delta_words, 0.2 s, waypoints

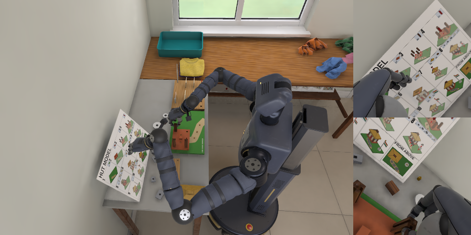R -50 1092 848, 1 100 1, -100 1 5, 6, tips 15 31 124, 16 59 125, 6 45 63, -10 43 56, -22 42 51. L -194 944 571, 0 100 0, 94 0 -33, 96, tips 15 12 123, 21 -106 124, 4 -106 125, -13 -107 122, -28 -104 102. Base. Camera 1187, -3 77 64, 100 4 0

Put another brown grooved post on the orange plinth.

R down 5 close 6t501514496i502486495m500500500r500499501l500500500 L right 0
